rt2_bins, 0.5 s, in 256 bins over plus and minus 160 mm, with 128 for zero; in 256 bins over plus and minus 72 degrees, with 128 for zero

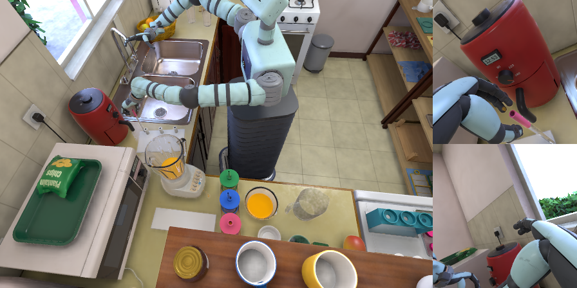R 585 -263 1273, 0 98 -19, 94 7 35, 81, tips 13 -31 89, 18 110 90, 3 110 91. L 665 28 1114, 3 -14 -99, -97 -24 0, 30, tips 12 -19 105, 20 -61 106, 5 -61 105. Base. Camera 289 850 2026, -3 -52 -85, -99 13 -5

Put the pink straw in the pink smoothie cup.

0 128 128 128 128 128 128 0 128 128 128 128 128 128 128 128 128 128 125 105 128 128 128 161 128 128 128 128 128 128 128 128 128 128 128 128
